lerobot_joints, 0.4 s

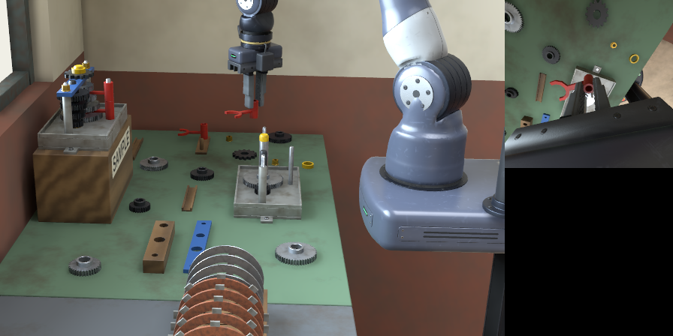R joints 38 29 96 0 54 15, 386 -255 171, 0 -1 -100, -80 -60 0, 17. Torso joints 575. Camera 368 1437 669, 1 -93 -36, -100 -2 2
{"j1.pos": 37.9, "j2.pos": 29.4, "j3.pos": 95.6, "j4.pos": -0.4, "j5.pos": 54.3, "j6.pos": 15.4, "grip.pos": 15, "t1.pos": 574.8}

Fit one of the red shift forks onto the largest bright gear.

{"j1.pos": 33.8, "j2.pos": 15.2, "j3.pos": 109.9, "j4.pos": -0.1, "j5.pos": 54.5, "j6.pos": 43.2, "grip.pos": 7, "t1.pos": 574.8}
